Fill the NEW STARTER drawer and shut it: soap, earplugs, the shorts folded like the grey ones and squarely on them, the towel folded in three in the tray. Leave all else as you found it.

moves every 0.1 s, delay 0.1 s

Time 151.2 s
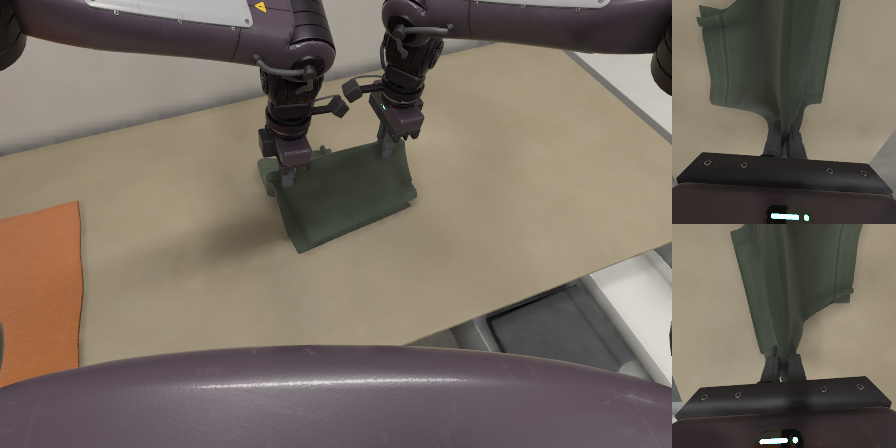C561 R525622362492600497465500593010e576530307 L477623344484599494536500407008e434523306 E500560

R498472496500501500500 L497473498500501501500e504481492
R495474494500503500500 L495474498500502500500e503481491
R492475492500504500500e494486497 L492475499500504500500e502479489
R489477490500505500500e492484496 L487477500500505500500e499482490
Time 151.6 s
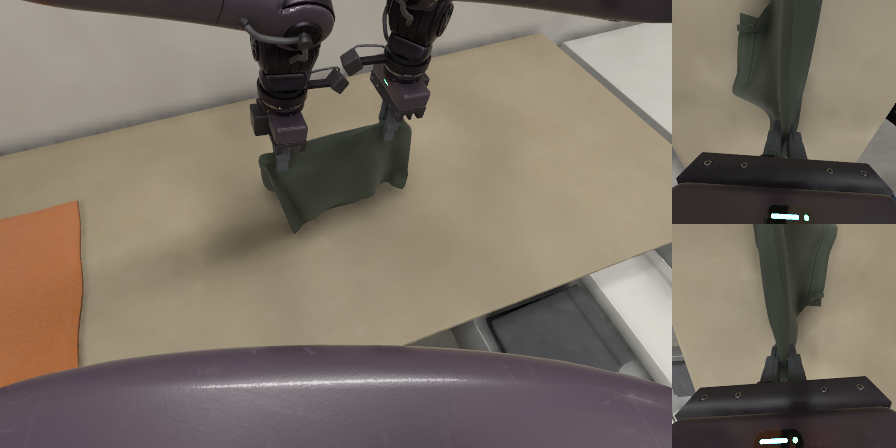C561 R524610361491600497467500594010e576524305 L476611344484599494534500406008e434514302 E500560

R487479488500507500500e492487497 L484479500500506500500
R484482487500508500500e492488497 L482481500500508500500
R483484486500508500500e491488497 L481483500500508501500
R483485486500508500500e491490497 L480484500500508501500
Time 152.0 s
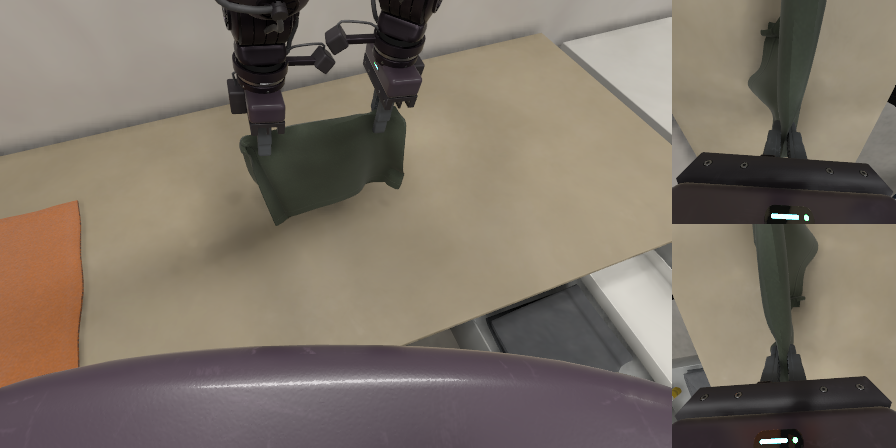C561 R518601357491600498476500597010e575517303 L470602345484599496525500403008e431506297 E500560

R484485485500508500500e491490497 L480484500500509500500
R484484485500508500500e491489496 L480484500500509500500
R484485486500508500500e491491497 L480485500500509500500
R486488487499507500500e492495499 L483486500500508500500
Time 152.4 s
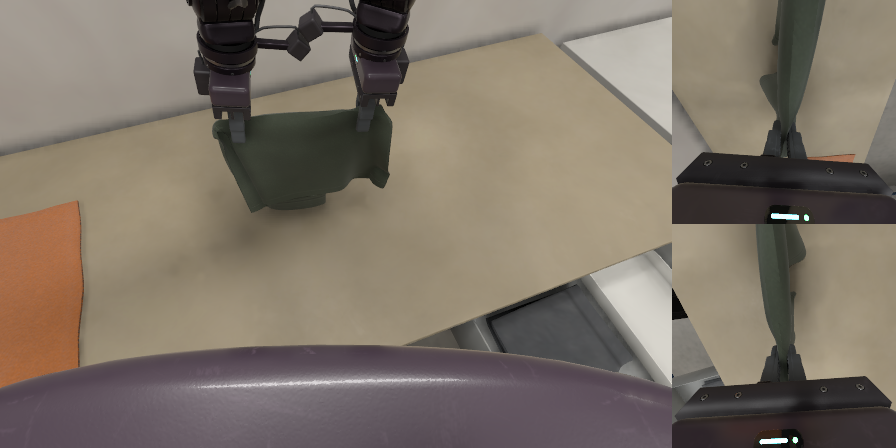C561 R511595351492600500489499599010e572511301 L461595345483599498512500401008e426502292 E500560

R488489489499506500500e493498500 L486488500500506501500
R492491492500505500500e494497499 L489492500500504501500
R495494494500504500500e495496498 L493494500500503500500
Re496497499 L496496499500502500500
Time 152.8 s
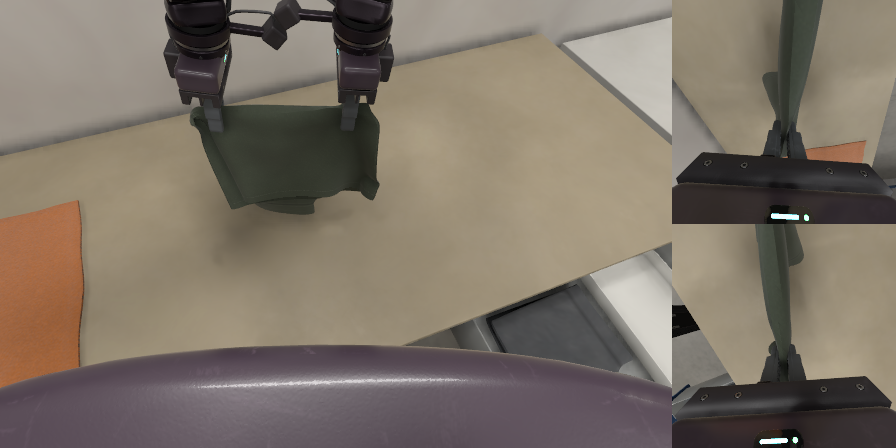C561 R506590347492600500498500600010e570509300 L455590346483599499502500400008e423499288 E500560

L499498498
hold
R502499499
hold
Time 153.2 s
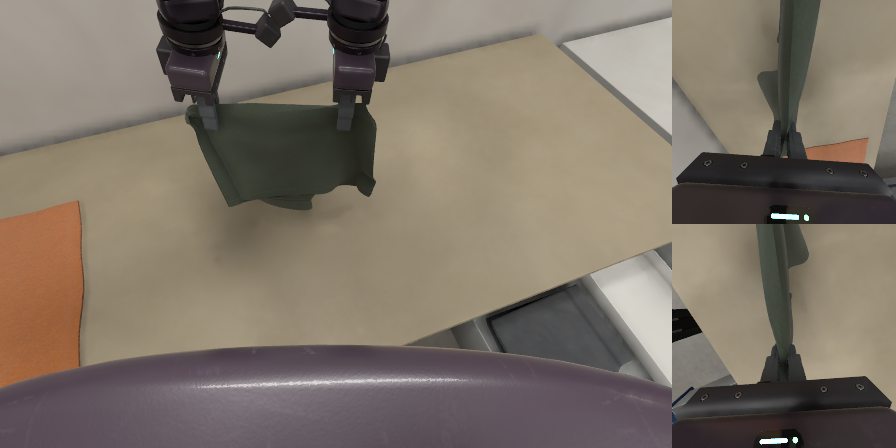C561 R504590346491600500500500600010e569508299 L454590346483599500500500400008e422499288 E500560

hold
hold
hold
hold
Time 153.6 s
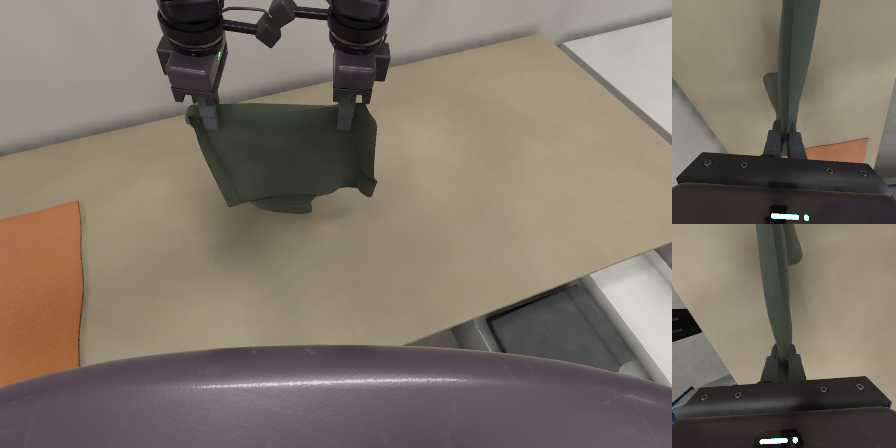C561 R505590346492600500500500600010e569508299 L454590346483599500501500400008e422499288 E500560

hold
hold
hold
hold
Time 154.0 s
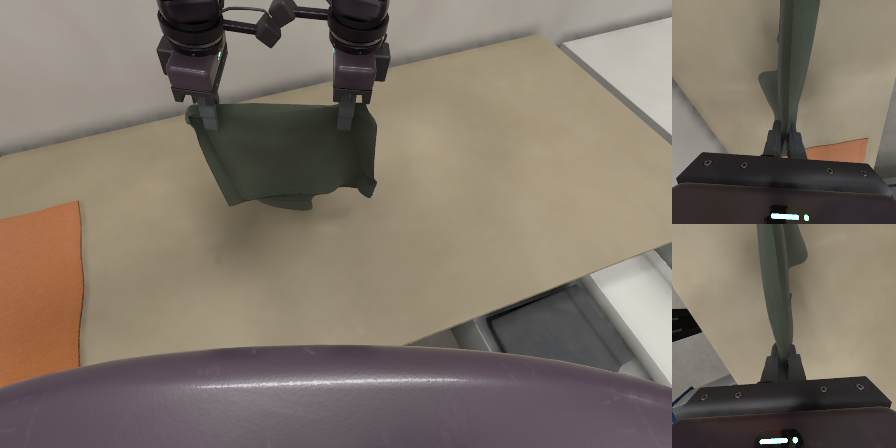C561 R505590346492600500500500600010e569508299 L454590346483599500501500400008e422499288 E500560

hold
hold
hold
hold
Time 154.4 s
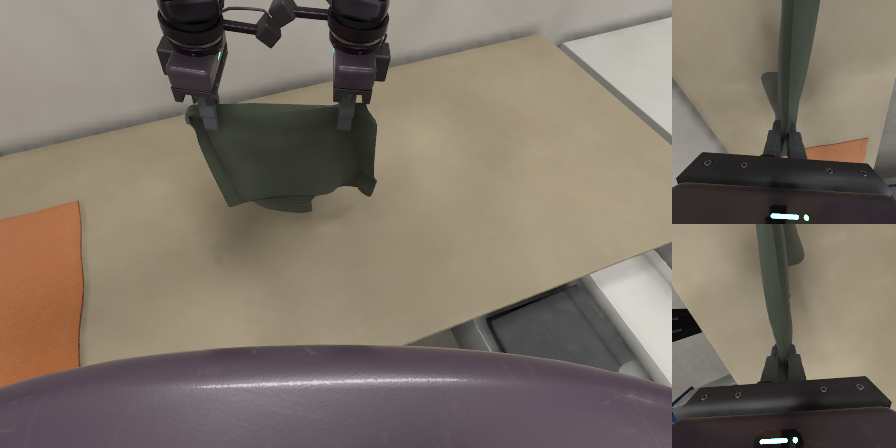C561 R505590346492600500500500600010e569508299 L454590346483599500501500400008e422499288 E500560

R501499498
hold
hold
hold
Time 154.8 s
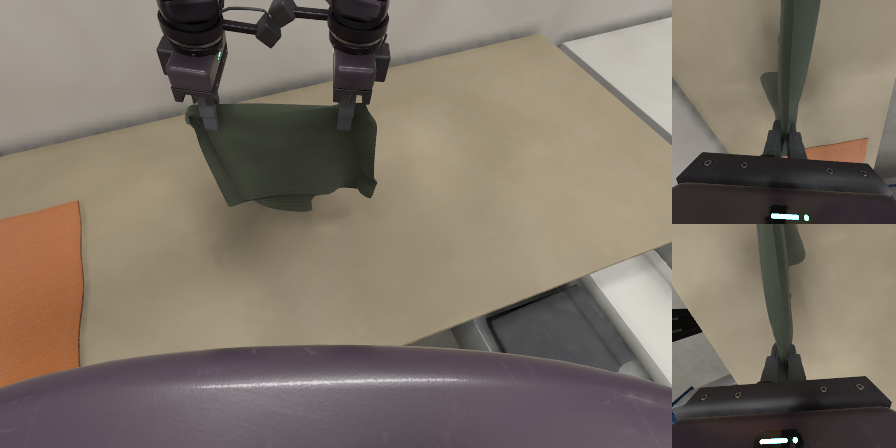C561 R505590346492600500500500600010e569508299 L454590346483599500501500400008e422499288 E500560

hold
hold
hold
hold
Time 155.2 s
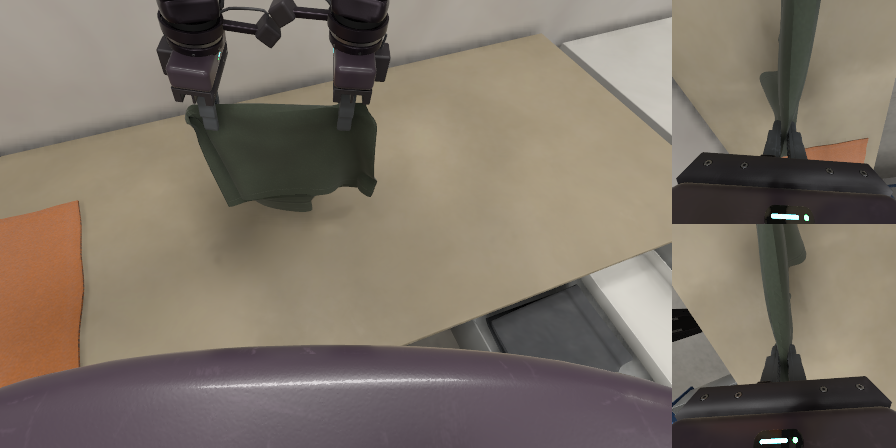C561 R505590346492600500500500600010e569508299 L454590346483599500501500400008e422499288 E500560

hold
hold
hold
B500500498
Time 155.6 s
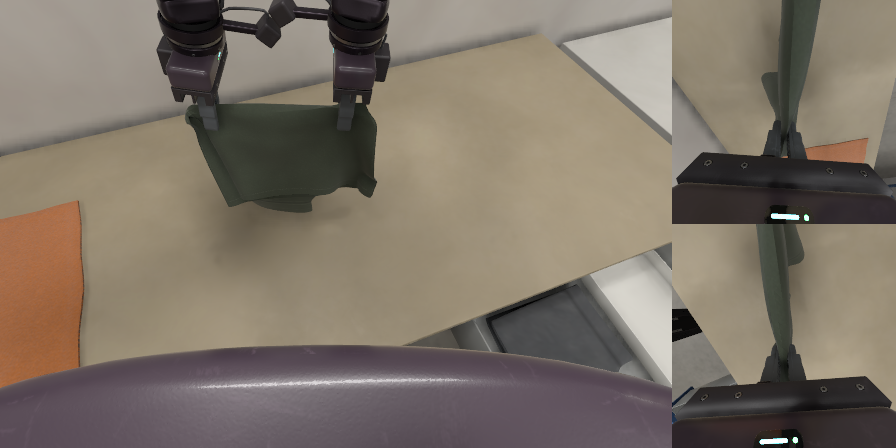C561 R505590346492600500500500600010e569508299 L454590346483599500501500400008e422499288 E500560

B501499492
B502497483
B502495475
B503494467
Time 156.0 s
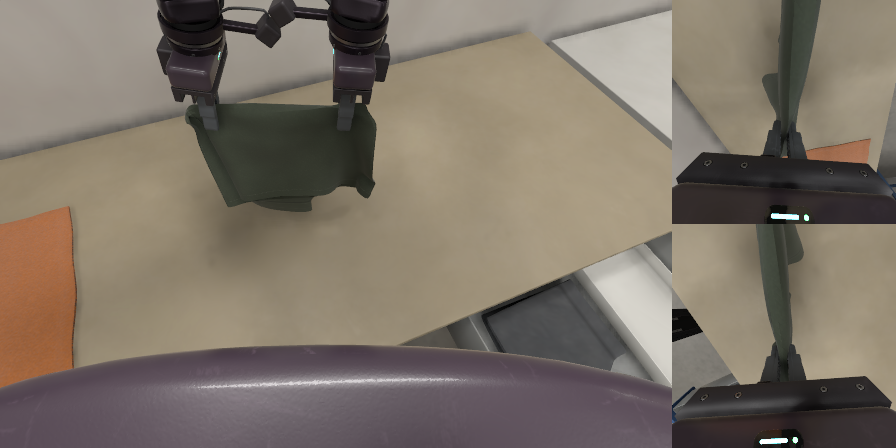C561 R505590346492600500500500600010e569508300 L454590346483599500501500400008e422499287 E500560

B504493460
B504492453
B505491446
B505490440
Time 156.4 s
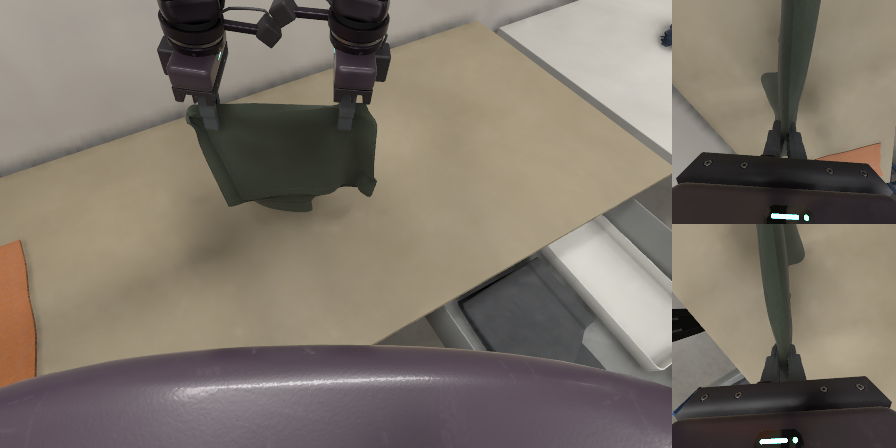C561 R505590346492600500500500600010e568508300 L454590346483599500501500400008e420499286 E500560

B506488435
B506487431
B506487427
B506487424
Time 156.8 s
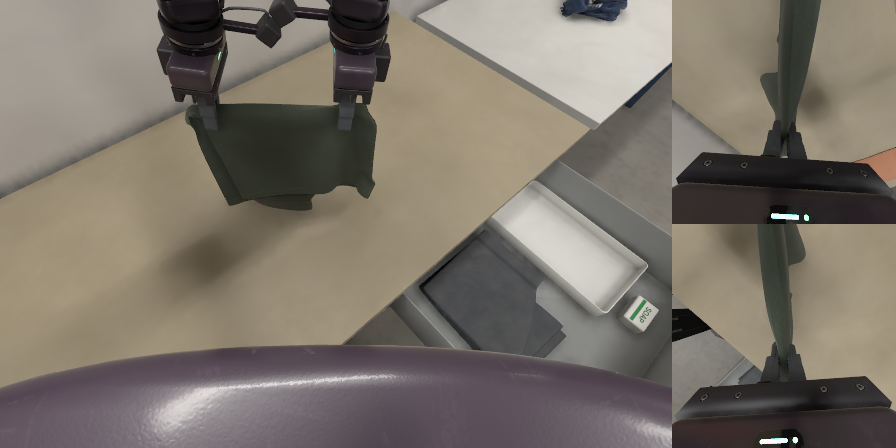C561 R505590346492600500500500600010e567508301 L454590346483599500501500400008e420499285 E500560

B507486421
B507486419
B507486419
B507486420
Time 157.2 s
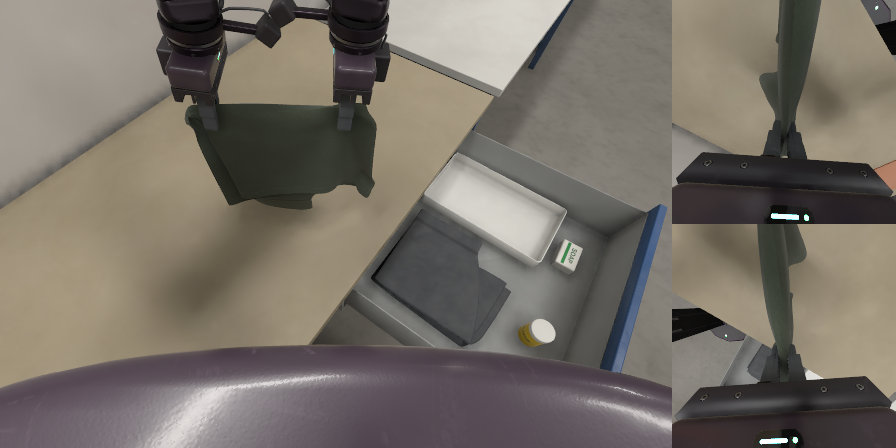C561 R505590346492600500500500600010e566508301 L454590346483599500501500400008e419499284 E500560

B507486421
B507486422
B506486425
B506487429
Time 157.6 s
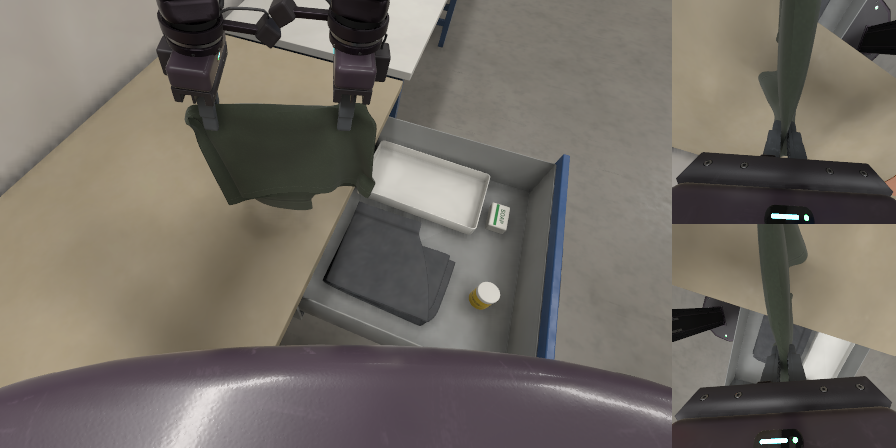C561 R505590346491600500500500600010e566508300 L454590346483599500501500400008e419499284 E500560

B506488433
B505489438
B505490443
B505492450
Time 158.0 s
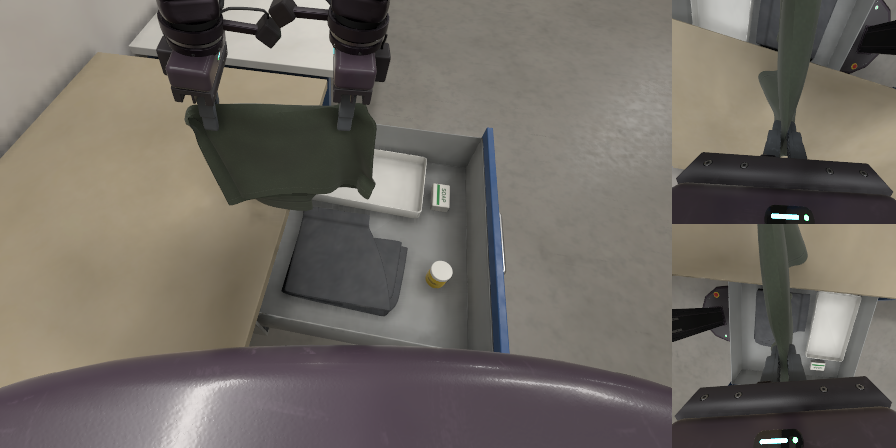C561 R504590346491600500500500600010e567508300 L453590346483599500501500400008e420499285 E500560

B504493457
B503494464
B502495472
B502496480
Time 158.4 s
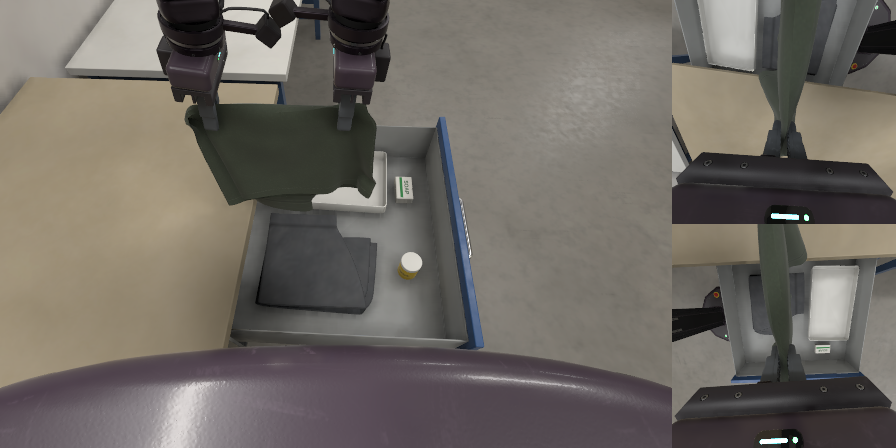C561 R504590346491600500500500600010e568508300 L453590346483599500501500400008e421499286 E500560

B501498488
hold
hold
hold
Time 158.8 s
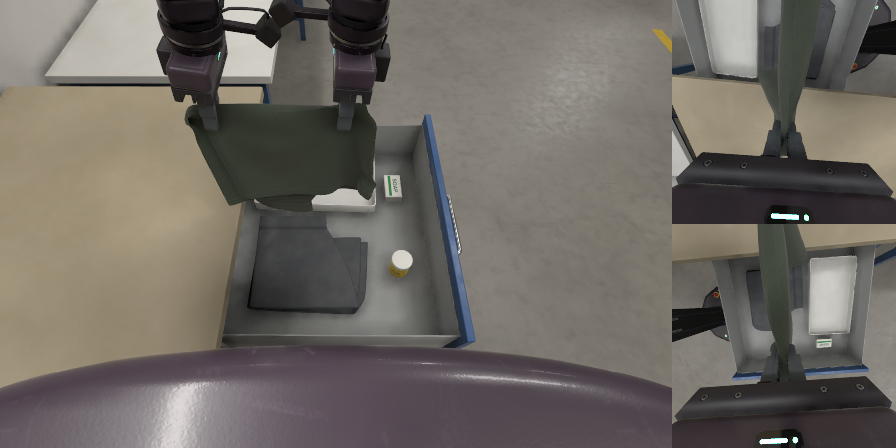C561 R504590346491600500500500600010e569508299 L453590346483599500501500400008e422499288 E500560

hold
hold
hold
hold
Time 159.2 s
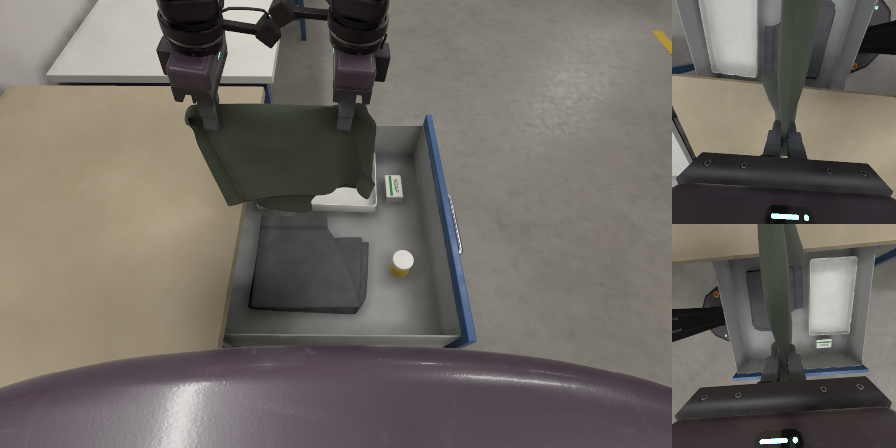C561 R505590346492600500500500600010e570508299 L454590346483599500501500400008e422499288 E500560

hold
hold
hold
hold
hold
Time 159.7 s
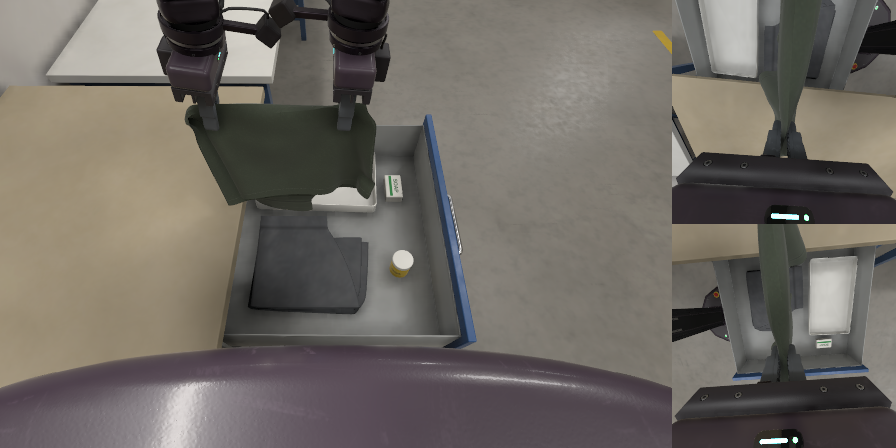C561 R505590346492600500500500600010e570508299 L454590346483599500501500400008e422499288 E500560

hold
hold
hold
hold
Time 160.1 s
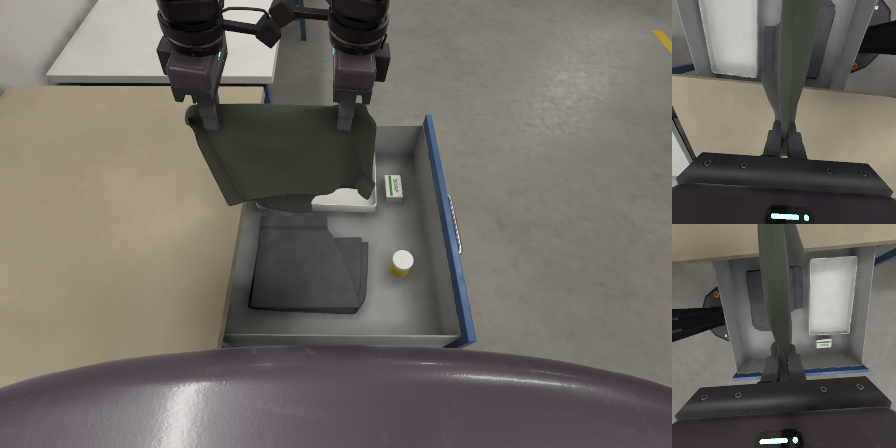C561 R505590346492600500500500600010e569508299 L454590346483599500501500400008e422499288 E500560

R503499502 L503499502
R505499507 L505499507
R508499512 L508499512
R511499516 L510499516
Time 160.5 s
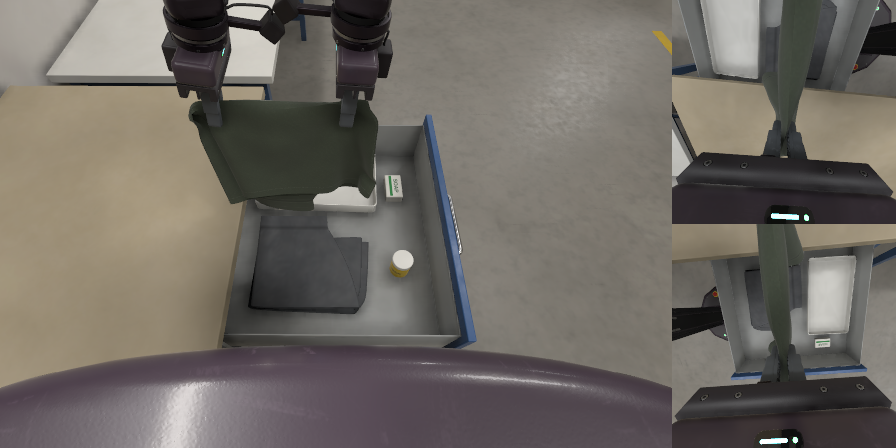C561 R506590349492600500500500600010e569508300 L455590349483599500501500400008e424499289 E500560

R512499520500499500500 L512499520
R513500521 L513499521500499500500
R513501521 L512500521
R512503521 L511502520
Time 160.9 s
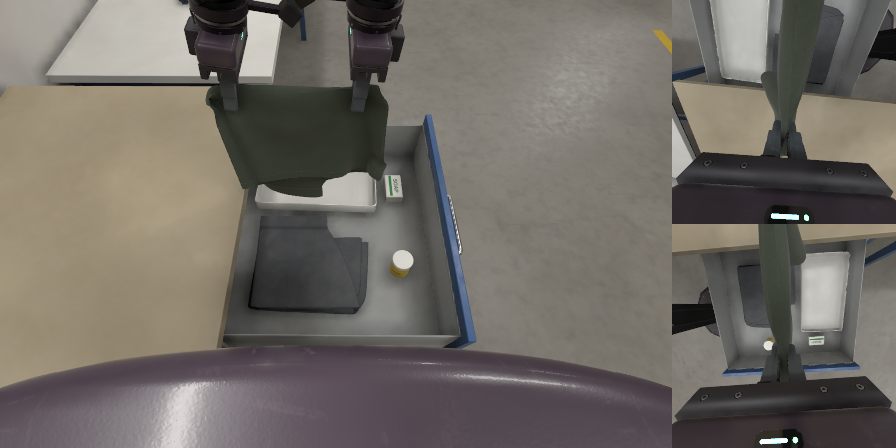C561 R511590358492600499499501600010e566509300 L460590358483599499502499400008e433502294 E500560

R509509518 L509508519
R506515515 L506515516
R503520512 L503520512
R500522509 L500523509
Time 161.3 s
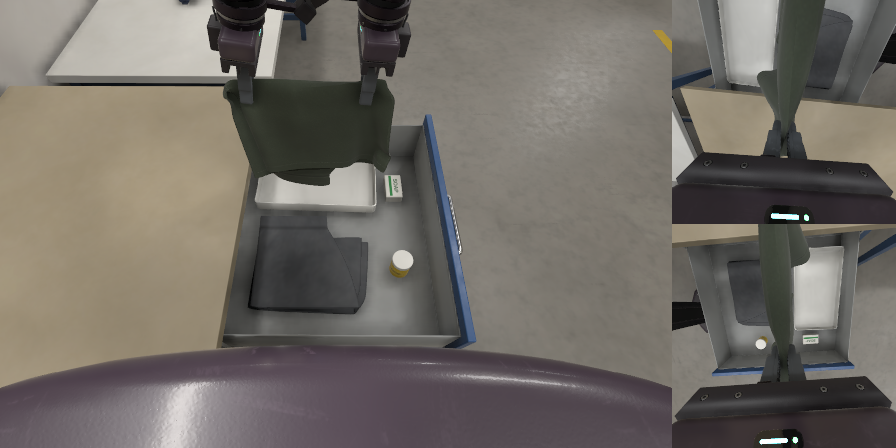C561 R514595366492600499499501600010e563513303 L463595366483599499502499400008e442507299 E500560

R500523508 L499523508
R500523507 L499523507501500500500
R500523505 L499523506
R499522504 L499523505
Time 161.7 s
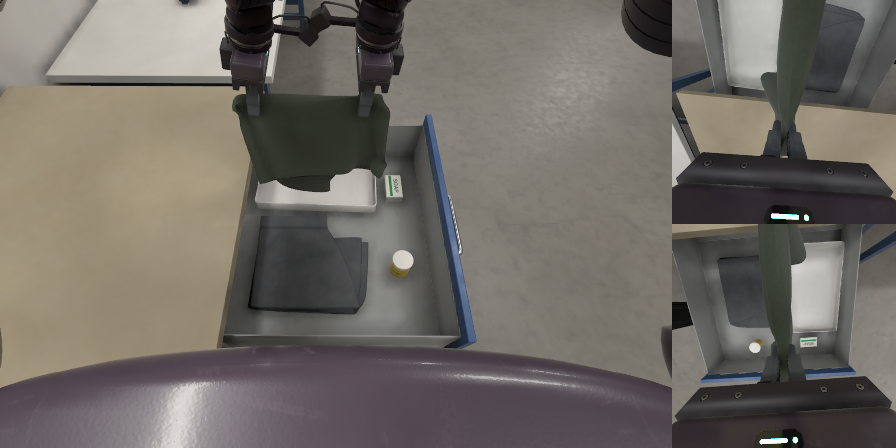C561 R514606370492600499499501600010e560520306 L463606370483599499502499400008e444515303 E500560

R499522502 L499522502
R498522500 L497521500
R497521499e493513504 L497520499e499521507
R497520498e493512503 L497520498e498523508
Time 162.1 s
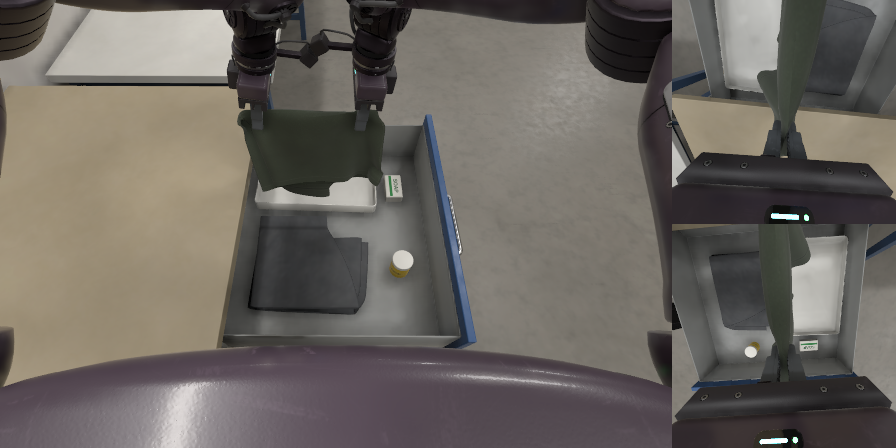C561 R513617372492600499499501600010e558526308 L462616372483599499502500400008e444521306 E500560

R498520498 L496521498
R498520498 L496521498
R497520498 L497520498
R498520498 L497520498e501522505
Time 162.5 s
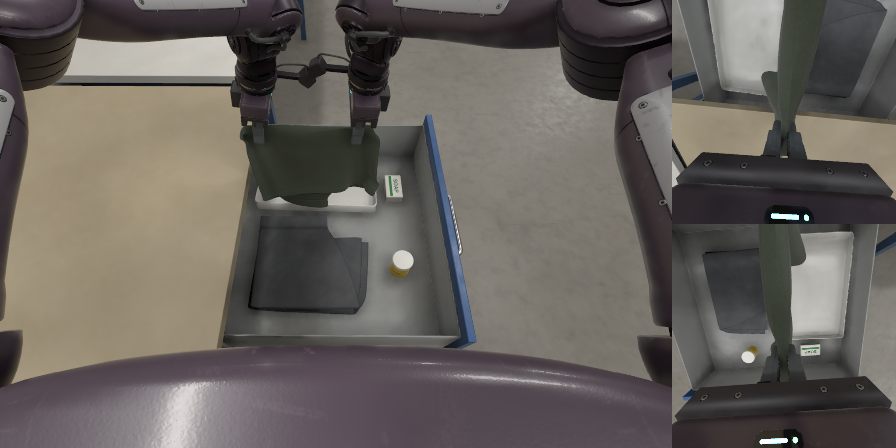C561 R512626372492600499499501600010e557531309 L461626372483599499502500400008e442528308 E500560

R498521498 L497520498
R497520497 L497520497
R498518495 L497518495
R499517491e501517502 L498517492e497517503
